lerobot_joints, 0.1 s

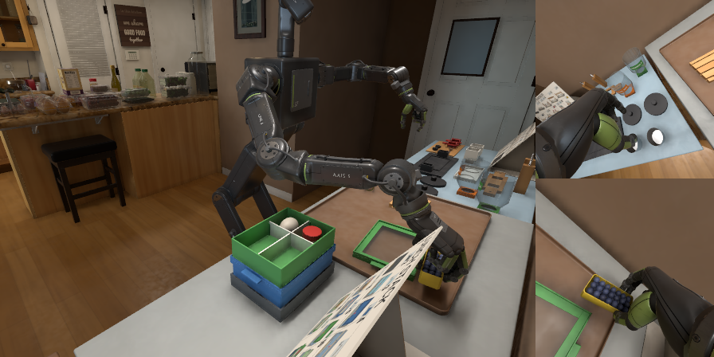R joints 49 37 -30 60 43 -60 5, 649 -395 82, 1 0 -100, 100 -4 1, 37, tips 15 20 124, 24 71 125, 7 72 125, -10 40 60, -21 40 55. L joints 92 81 -91 119 69 -64 42, 449 351 216, -6 -1 -100, -100 1 6, 29, tips 15 -16 124, 15 -77 125, 6 -44 74, -10 -40 66, -22 -39 60. Torso joints 454. Base. Camera 632 -1009 512, -51 76 -40, 83 56 0
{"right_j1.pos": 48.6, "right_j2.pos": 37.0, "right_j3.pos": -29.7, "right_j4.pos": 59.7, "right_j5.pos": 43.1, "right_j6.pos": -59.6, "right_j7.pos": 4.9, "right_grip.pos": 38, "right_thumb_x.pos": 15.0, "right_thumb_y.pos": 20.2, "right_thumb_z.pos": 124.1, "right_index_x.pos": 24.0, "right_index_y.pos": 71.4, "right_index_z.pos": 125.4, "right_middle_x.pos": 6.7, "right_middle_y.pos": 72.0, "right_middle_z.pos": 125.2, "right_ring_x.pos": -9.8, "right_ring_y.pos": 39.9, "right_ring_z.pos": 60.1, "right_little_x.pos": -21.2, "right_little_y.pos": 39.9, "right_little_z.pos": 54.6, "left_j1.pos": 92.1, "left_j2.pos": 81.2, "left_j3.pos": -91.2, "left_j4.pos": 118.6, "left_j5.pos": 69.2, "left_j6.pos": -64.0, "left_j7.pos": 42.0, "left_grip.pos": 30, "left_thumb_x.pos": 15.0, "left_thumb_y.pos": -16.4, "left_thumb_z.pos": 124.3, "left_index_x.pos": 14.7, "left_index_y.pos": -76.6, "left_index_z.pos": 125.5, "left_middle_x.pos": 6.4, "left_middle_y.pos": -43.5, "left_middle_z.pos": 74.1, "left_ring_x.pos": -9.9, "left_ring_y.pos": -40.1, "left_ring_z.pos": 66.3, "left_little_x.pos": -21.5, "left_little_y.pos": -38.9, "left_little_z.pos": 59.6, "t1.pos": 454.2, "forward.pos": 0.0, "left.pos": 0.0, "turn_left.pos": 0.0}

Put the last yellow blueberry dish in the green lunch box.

{"right_j1.pos": 44.9, "right_j2.pos": 44.1, "right_j3.pos": -27.3, "right_j4.pos": 72.6, "right_j5.pos": 44.3, "right_j6.pos": -66.7, "right_j7.pos": 9.7, "right_grip.pos": 23, "right_thumb_x.pos": 16.4, "right_thumb_y.pos": 42.1, "right_thumb_z.pos": 119.1, "right_index_x.pos": 22.5, "right_index_y.pos": 60.2, "right_index_z.pos": 123.4, "right_middle_x.pos": 6.2, "right_middle_y.pos": 61.6, "right_middle_z.pos": 122.3, "right_ring_x.pos": -9.8, "right_ring_y.pos": 40.9, "right_ring_z.pos": 57.1, "right_little_x.pos": -21.2, "right_little_y.pos": 40.9, "right_little_z.pos": 52.6, "left_j1.pos": 92.1, "left_j2.pos": 81.3, "left_j3.pos": -91.2, "left_j4.pos": 118.7, "left_j5.pos": 69.1, "left_j6.pos": -64.0, "left_j7.pos": 42.0, "left_grip.pos": 30, "left_thumb_x.pos": 14.6, "left_thumb_y.pos": -15.9, "left_thumb_z.pos": 124.3, "left_index_x.pos": 14.7, "left_index_y.pos": -76.2, "left_index_z.pos": 125.5, "left_middle_x.pos": 6.4, "left_middle_y.pos": -43.5, "left_middle_z.pos": 74.2, "left_ring_x.pos": -9.9, "left_ring_y.pos": -40.2, "left_ring_z.pos": 66.3, "left_little_x.pos": -21.1, "left_little_y.pos": -38.9, "left_little_z.pos": 59.1, "t1.pos": 454.2, "forward.pos": 0.0, "left.pos": 0.0, "turn_left.pos": 0.0}
